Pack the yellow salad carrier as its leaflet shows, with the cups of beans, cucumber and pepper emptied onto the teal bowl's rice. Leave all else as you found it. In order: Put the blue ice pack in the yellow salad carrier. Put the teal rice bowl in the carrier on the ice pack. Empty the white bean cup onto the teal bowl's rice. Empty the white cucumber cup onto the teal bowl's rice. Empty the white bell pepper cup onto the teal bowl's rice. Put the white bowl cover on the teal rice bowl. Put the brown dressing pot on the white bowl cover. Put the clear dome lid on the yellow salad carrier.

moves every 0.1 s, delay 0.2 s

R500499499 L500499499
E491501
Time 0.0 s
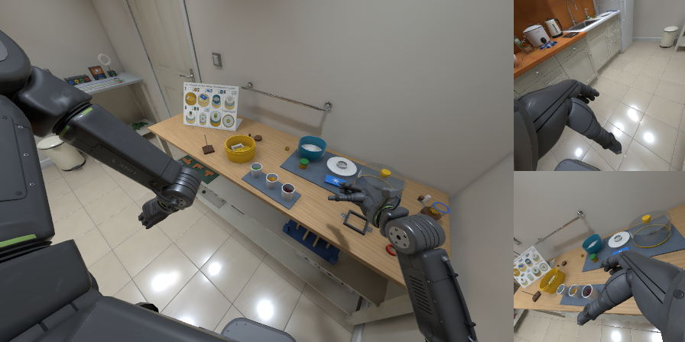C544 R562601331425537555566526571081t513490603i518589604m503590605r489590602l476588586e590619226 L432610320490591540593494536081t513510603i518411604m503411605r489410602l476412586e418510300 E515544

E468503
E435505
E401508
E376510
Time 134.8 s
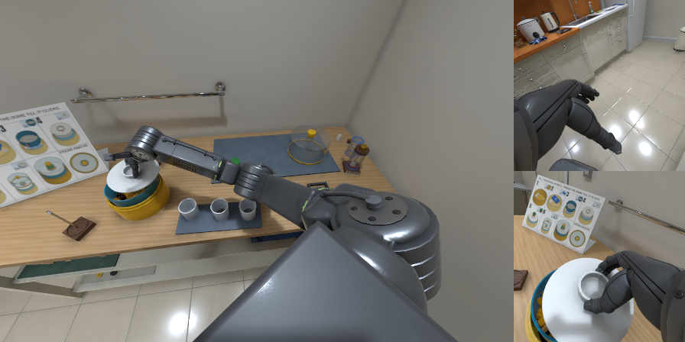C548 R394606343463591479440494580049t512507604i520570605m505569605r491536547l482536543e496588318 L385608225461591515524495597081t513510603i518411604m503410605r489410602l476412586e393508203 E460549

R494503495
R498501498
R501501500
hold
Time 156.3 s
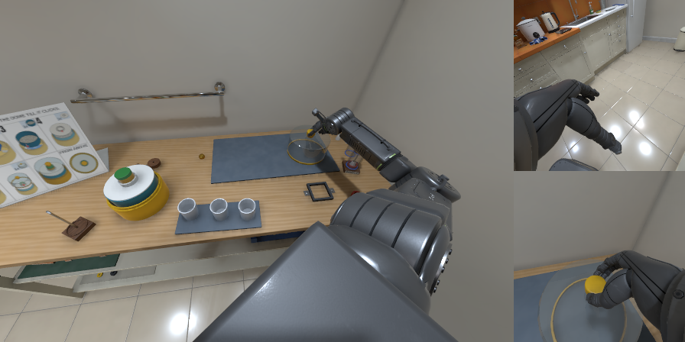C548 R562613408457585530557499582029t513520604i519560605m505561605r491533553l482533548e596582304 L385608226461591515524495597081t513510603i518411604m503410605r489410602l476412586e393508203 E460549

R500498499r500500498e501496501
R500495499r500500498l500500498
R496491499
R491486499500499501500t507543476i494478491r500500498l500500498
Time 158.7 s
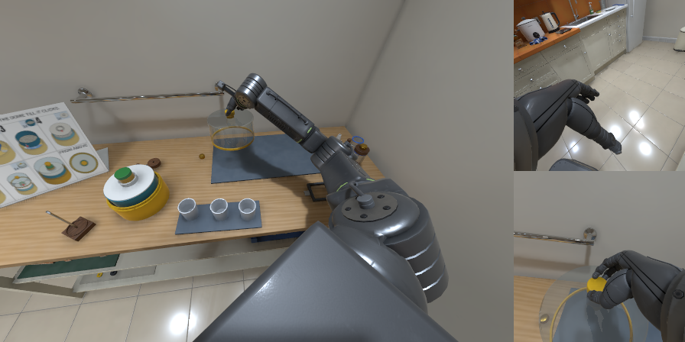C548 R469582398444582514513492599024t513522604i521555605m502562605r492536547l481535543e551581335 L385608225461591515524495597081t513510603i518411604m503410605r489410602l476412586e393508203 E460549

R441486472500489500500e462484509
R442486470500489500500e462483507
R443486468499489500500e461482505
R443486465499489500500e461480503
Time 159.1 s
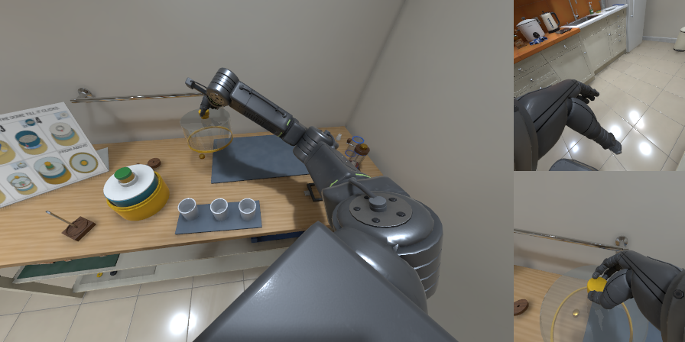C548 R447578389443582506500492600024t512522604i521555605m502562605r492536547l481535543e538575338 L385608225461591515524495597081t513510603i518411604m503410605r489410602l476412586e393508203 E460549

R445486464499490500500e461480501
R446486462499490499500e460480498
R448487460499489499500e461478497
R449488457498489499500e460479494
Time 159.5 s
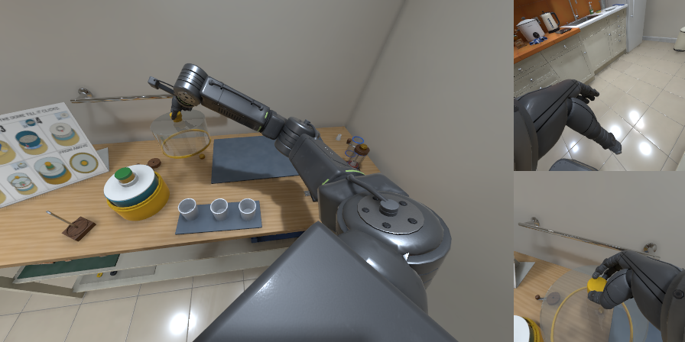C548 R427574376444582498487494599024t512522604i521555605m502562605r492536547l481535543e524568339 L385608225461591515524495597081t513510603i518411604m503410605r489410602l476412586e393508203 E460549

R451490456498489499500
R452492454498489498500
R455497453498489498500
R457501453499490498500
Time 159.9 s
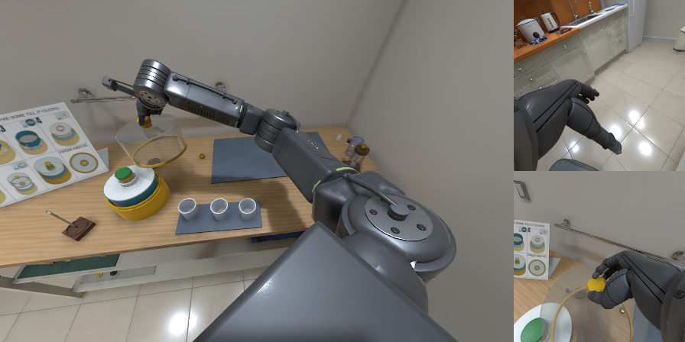C548 R406570359447584487472497596024t512522604i521555605m502563605r492536547l481535543e510562336 L385608225461591515524495597081t513510603i518411604m503410605r489410602l476412586e393508203 E460549

R463508458499491498500t503539479i496478490m502471485e467495483
R469513463499493498500e475492486
R478517472499495499500e482495490
R485518479499496499500i496480491m500472486
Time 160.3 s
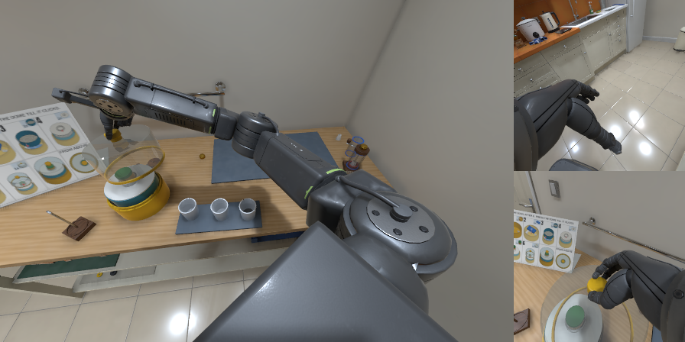C548 R393574344451585481462499593024t509522603i521554605m504563605r492536547l481535543e498560330 L385608225461591515524495597081t513510603i518411604m503410605r489410602l476412586e394508203 E460549

R492517488
R497515493t511540480
R500510497
R501505499t515539480i498482492m499470485
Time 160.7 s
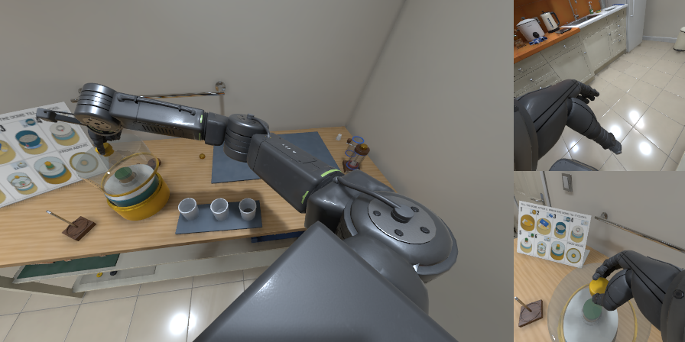C548 R390579340452585479460500592024t503522603i519553604m505564606r492536547l481535543e495561328 L385608225461591515524495597081t513510603i518411604m503410605r489410602l476412586e394508203 E460549

R502502500
hold
Rt512541478i496481491m498472486
hold
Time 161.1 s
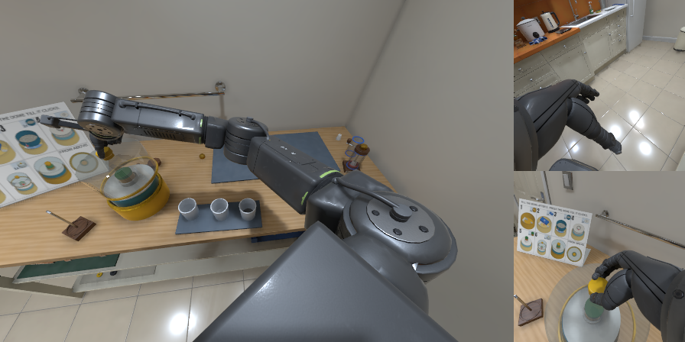C548 R390581340452585479460500592024t509521604i521553605m506563605r492536547l481535543e495562328 L385608225461591515524495597081t513510603i518411604m503410605r489410602l476412586e394508203 E460549

Rm498473487
Ri499482492m495475489
hold
Ri500484494m504474487
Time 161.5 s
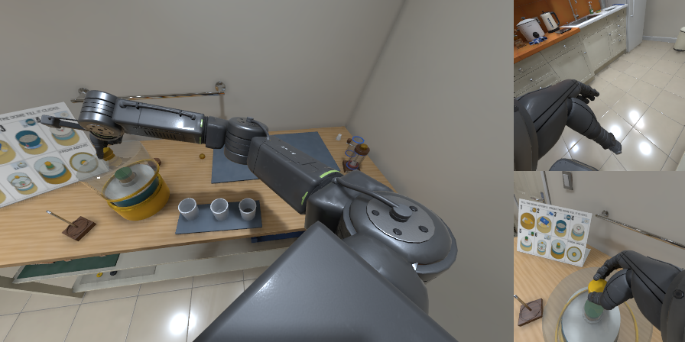C548 R390581340452585479460500592024t514520604i517553604m500560604r492536547l481535543e495562328 L385608225461591515524494597081t513510603i518411604m503410605r489410602l476412586e393508203 E460549

R502500499499500501500t503543476i498481492m506471485
R502499499499500502500
R502498499499500505500t501543476i496480491m500472486
R503497499500500507500
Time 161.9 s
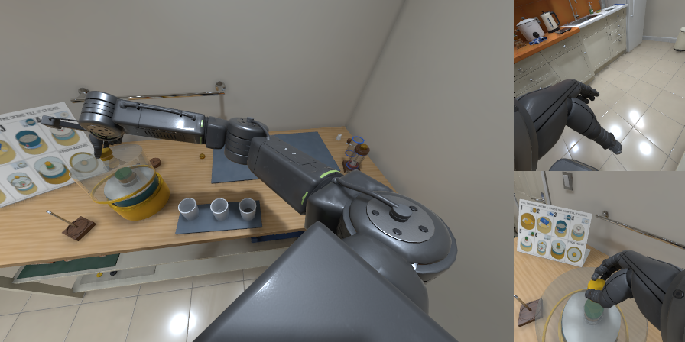C548 R390581340451585479460499591021t518521604i523550604m505560604r492536547l481535543e495563328 L385608225461591515524495597081t513510603i518411604m503410605r489410602l476412586e394508203 E460549

R503497499500500508500
R503498499500500508500t504538476m498478491
R502499499500500508500t504527482i502486493m499489497
R502499498500500508500t498489506i506508503m500508507r500498509l501498507
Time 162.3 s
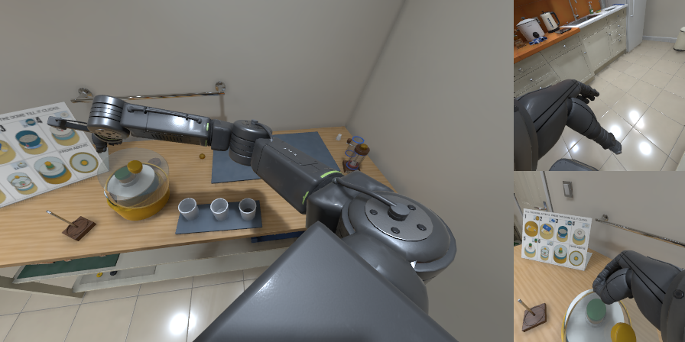C548 R390580339444580479460496592000t514540598i514545602m505544599r492536547l481535543e498566329 L385608225461591515524494597081t513510603i518411604m503410605r489410602l476412586e393508203 E460549

Rt498491507i505502502m501507507
R502499499500500503500t498493506i502499501m501505506
R502499500t499500502i501497500
Ri500496500m500495500
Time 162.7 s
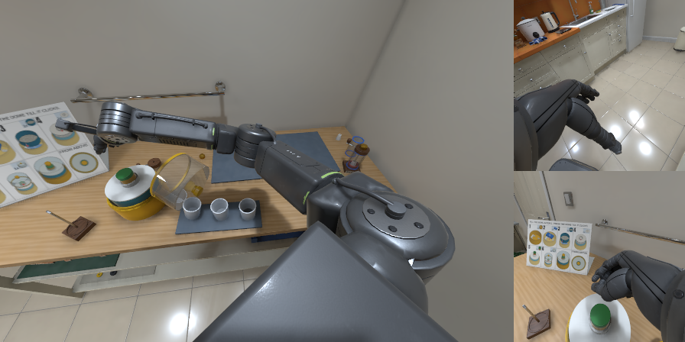C548 R390580339438576479460493592001t513534604i520549605m505547605r492534555l482533549e500568330 L385608225461591515524495597081t513510603i518411604m503410605r489410602l476412586e393508203 E460549

Rt500502500i500496500m500496500
Ri500496500
Rt500506498i499496499m500497498
R501499499t503525488i497490495m499488493r500500498l500500499
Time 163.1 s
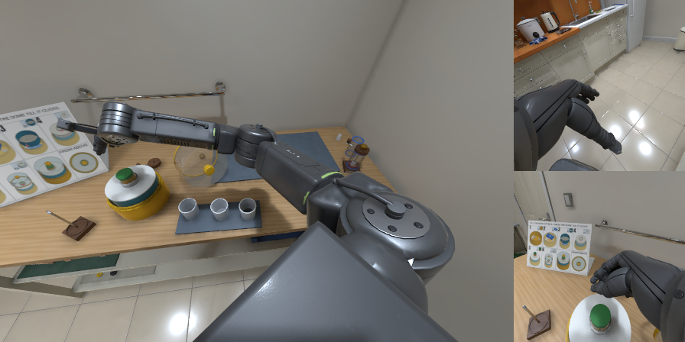C548 R390580339438576479460493592000t513535605i520545605m505543606r492534556l482533550e500568330 L385608225461591515524495597081t513510603i518411604m503410605r489410602l476412586e393508203 E460549

Rt504530484i496487494m498485491l500500498
Rt502520491i498492497m499490495r500500497l501500498
Rt501508496i501495498m500496498l501500498
Rt500500499i504498499m499500500r500500498l501500498
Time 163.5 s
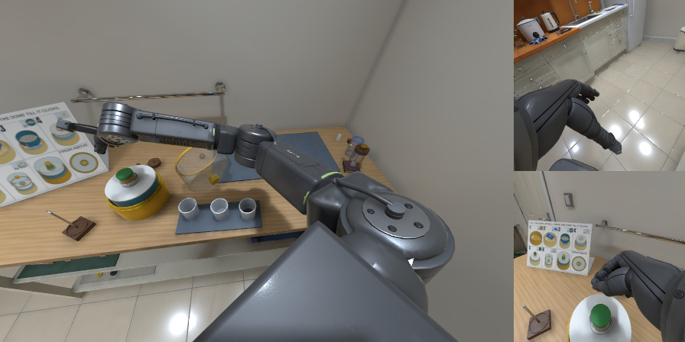C548 R390580339438576479460493592000t513540603i516546606m505540605r492534554l482533548e500568330 L385608225461591515524495597081t513510603i518411604m503410605r489410602l476412586e393508203 E460549

Rt499500499r500500498l500500498
Ri500499500r500500498
Rr500501499l500501499
hold
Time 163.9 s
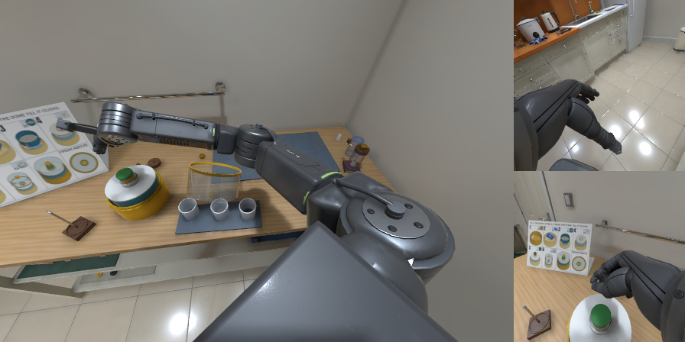C548 R390580339438576479460493592000t513538603i520545605m504541605r492534551l483533546e500568330 L385608225461591515524495597081t513510603i518411604m503410605r489410602l476412586e393508203 E460549

Rl500501500
Ri499498499
R502495500e499496500 L501495500e500496501
R502489500e499489500 L501489500e500490501
R502481500e499482500 L501481500e500482501
R502474499e498477499 L502474499e500477499
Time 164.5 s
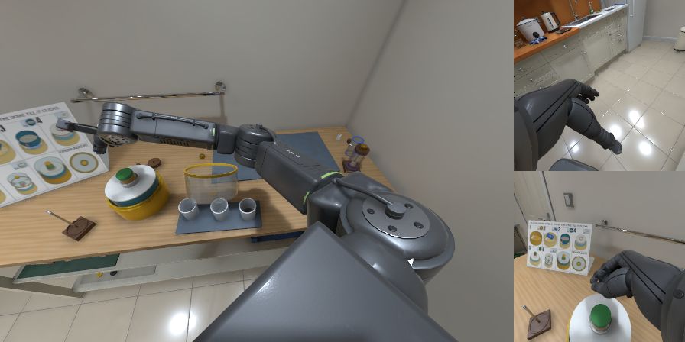C548 R390580339438576479460493592000t513538603i520545605m504541605r492534551l482534546e500567330 L385607225461591515524495597081t513510603i518411604m503410605r489410602l476412586e394507203 E460549

R502468499e498472499 L502468499e502472497
R501469499e498472499 L502470499e501472498
R501472500e498473499 L501472500e500474501
R501473500e499474499 L501473500e500474502
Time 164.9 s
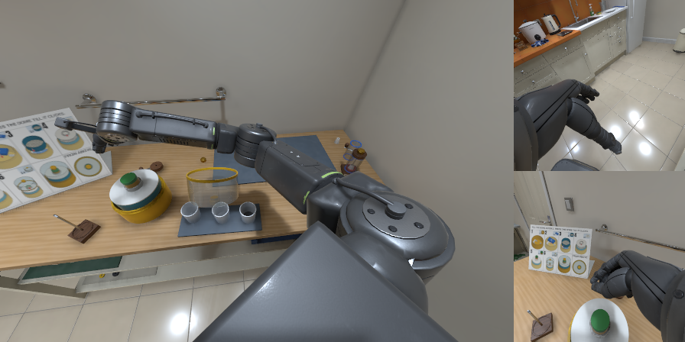C548 R390578339438576479460493592000t513538603i520545605m504541605r492534551l482534546e500566330 L385606225461591515524494597081t513510603i518411604m503410605r489410602l476412586e394506201 E460549

R502473500e499474499 L501473500e500474501
R502474500e499475500 L501474500e500475502
R502474500e499475500 L501475500e499476502
R502475499e499475499 L501475500e499476502
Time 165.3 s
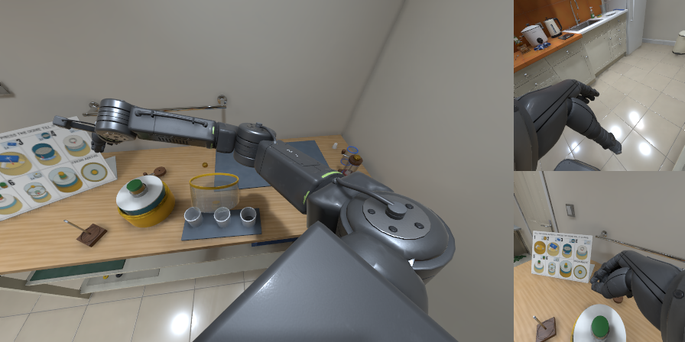C548 R390578339438576479460493592000t513538603i520545605m504541605r492534551l482534546e500566330 L385606225461591515524495597081t513510603i518411604m503410605r489410602l476412586e394506201 E460549

R502474499e499474499 L502474500e499475501
R502473499e499474499 L502473499e500475501
R502474500e499474499 L502474499e500475501
R501474500e499475499 L501475499e500476502
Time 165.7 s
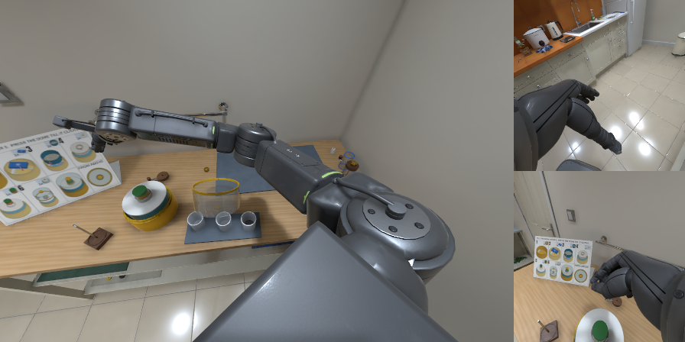C548 R390578339438576479460493592000t513538603i520545605m504541605r492534551l482534546e500567330 L385606225461591515524494597081t513510603i518411604m503410605r489410602l476412586e394507201 E460549

R501476500e499476499 L501475500e499477502
R501478499e499477499 L501478500e498478504
R502484499e500481499 L501484500e497483506
R502491500
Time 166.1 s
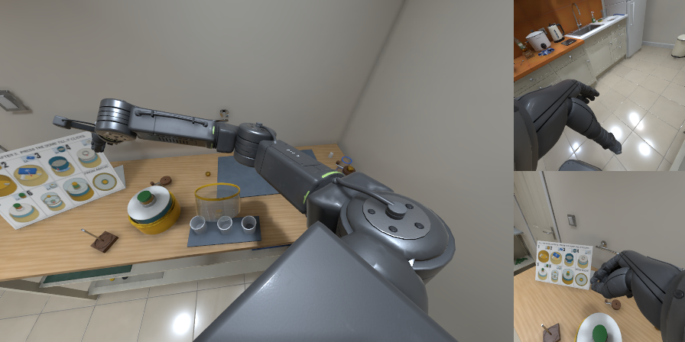C548 R390579339438576479460493592000t513538603i520545605m504541605r492534551l482534546e500568330 L385606225461591515524495597081t513510603i518411604m503410605r489410602l476412586e394507202 E460549

hold
Rt500502499 L502498500
hold
hold
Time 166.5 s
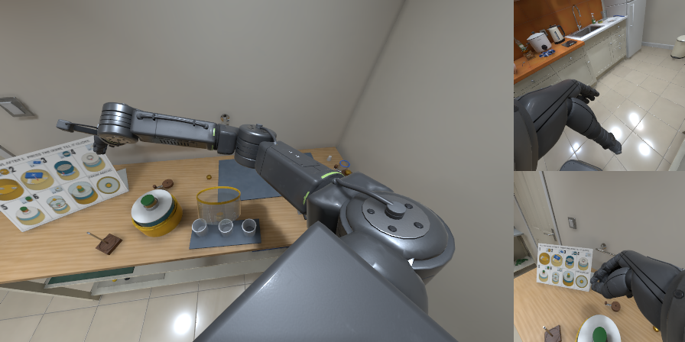C548 R390580339438576479460493592000t513538603i520545605m504541605r492534551l482534546e500568330 L385608225461591515524495597081t513510603i518411604m503410605r489410602l476412586e393508203 E460549

Ri499498499
hold
R502499499e495513493
Re491527485
R501499499e486536477
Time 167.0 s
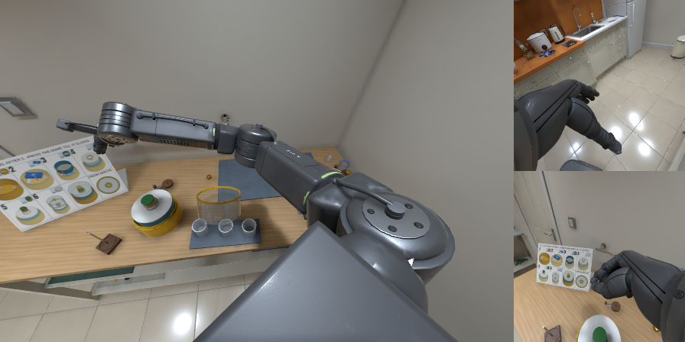C548 R390580339438576479460493592000t513538603i519545605m504541605r492534551l482534546e500569330 L385608226461591515524495597081t513510603i518411604m503410605r489410602l476412586e394508203 E460549

Re484536473
Re482533469
Re481530467
R502500500e480526464
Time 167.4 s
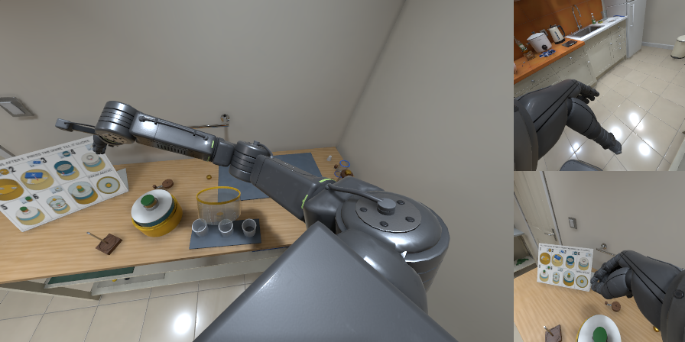C548 R390580339439576479460493591000t513538603i519545605m504541605r492534551l482534546e495581321 L385608225461591515524495597081t513510603i518411604m503410605r489410602l476412586e394508203 E460549

Re485517473
R502500500
hold
hold
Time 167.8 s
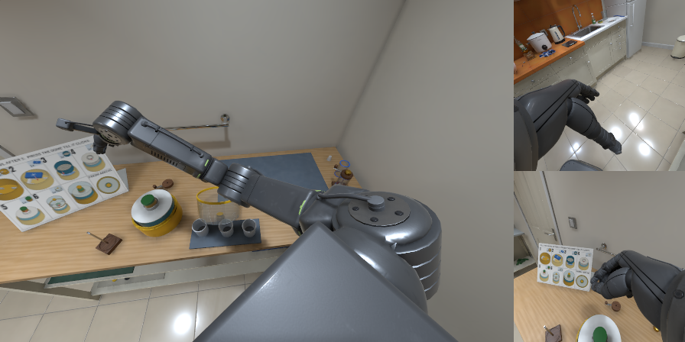C548 R390580339439576479460493591000t513538603i519545605m504541605r492534551l482534546e490588312 L385608226461591515524494597081t513510603i518411604m503410605r489410602l476412586e394508203 E460549

hold
hold
R507501500501499501500i500498500m499500500
R513505501501498501500t500496500i500503500m500506501r500500502l500500501e514507508
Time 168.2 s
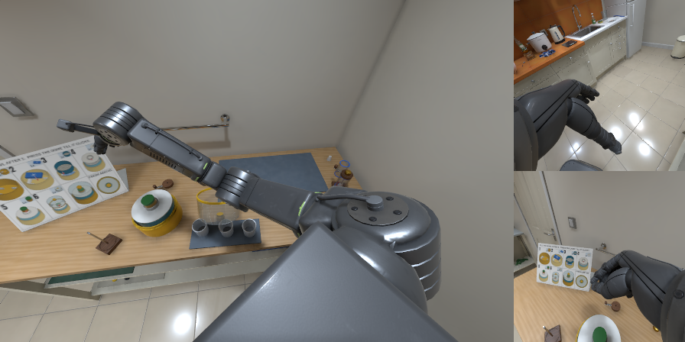C548 R390580339438576479460493591000t513538603i519545605m504541605r492534551l482534546e490589311 L385608226461591515524495597081t513510603i518411604m503410605r489410602l476412586e394508203 E460549

R524512504503496502500t499487501i501509500m500513501r500499504e530513517
R534519505504493504500t499483501i500512500m500516501l500500501e542519520
R545526507505491505500m501512500l500500501
R551530508505489505500m501506500r500500501l500500501
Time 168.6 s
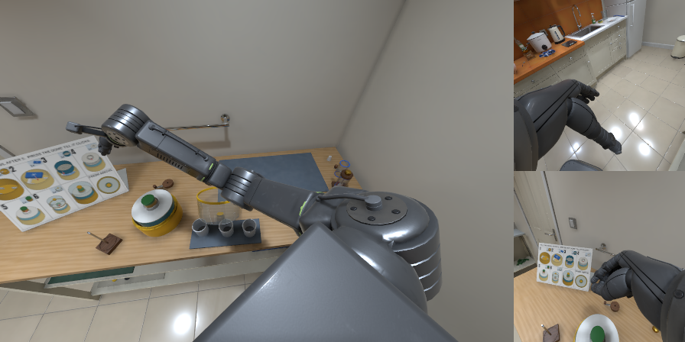C548 R395583340438575479458490590007t513530604i520550605m504550606r492534553l482534547e499593316 L385608226461591515524494597081t513510603i518411604m503410605r489410602l476412586e394508203 E460549

R555533508506489505500l500500501
R555533508506489506500l500499503
R556534508506488506500t500500501m500499499
R556533508506488506500t500501500
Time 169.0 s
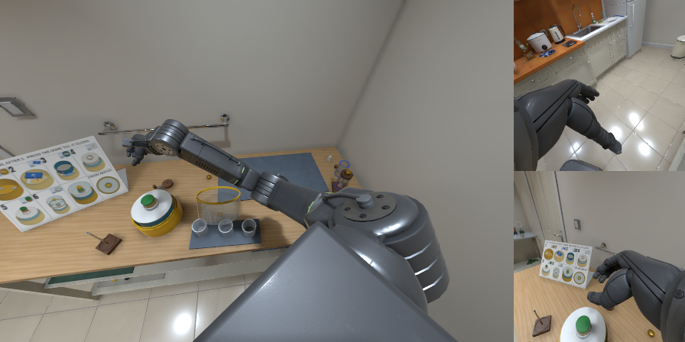C548 R411593342436573477448481583025t512521604i520557605m505558606r492534555l482534548e520604318 L385608225461591515524494597081t513510603i518411604m503410605r489410602l476412586e393508203 E460549

R556533509506488506500t500501500
R555533509506489506500
R555534509505490505500
R554533508505490505500
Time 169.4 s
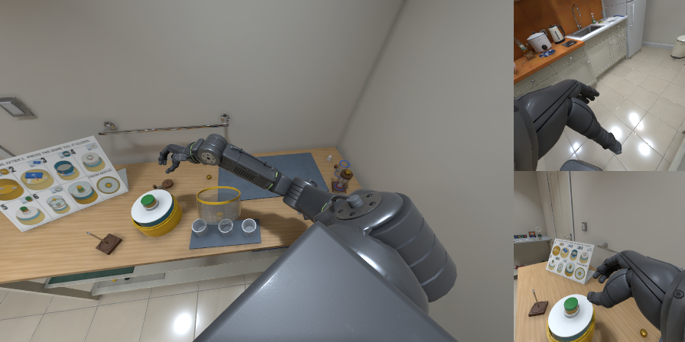C548 R430605345434570473439471573023t512521604i520557605m505557605r492534555l482533550e544606318 L385608226461591515524494597081t513510603i518411604m503410605r489410602l476412586e393508203 E460549

R554533508505490505500
R554533508505491505500
R554534509505491504500
R553533509505491504500
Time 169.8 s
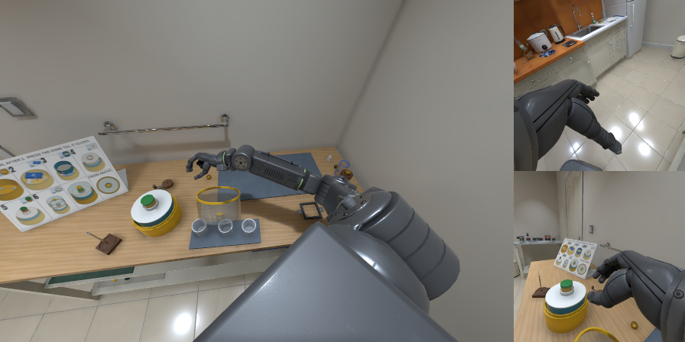C548 R449617348434568469432462563023t512521604i520557605m505557605r492534555l482533550e565600318 L385608226461591515524495597081t513510603i518411604m503410605r489410602l476412586e393508203 E460549

R553532508505491505500
R553532506505491505500
R550533505505491505500
R546533505505491505500
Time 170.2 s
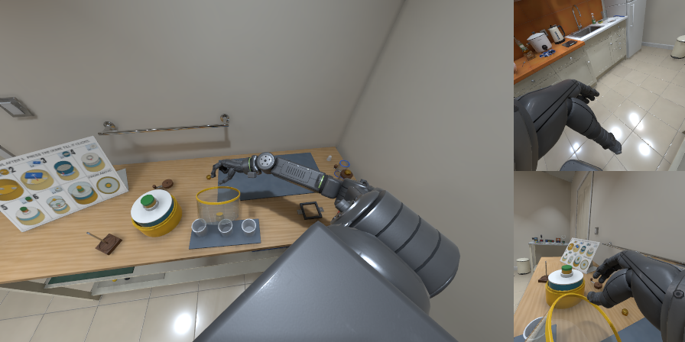C548 R468629352433567466428455554023t512521604i520557605m505557605r492534555l482533550e572604309 L385608226461591515524495597081t513510603i518411604m503410605r489410602l476412586e393508203 E460549

R536530504503493504500
R525526502502495503500
R513519500501497501500
R506512499501498500500
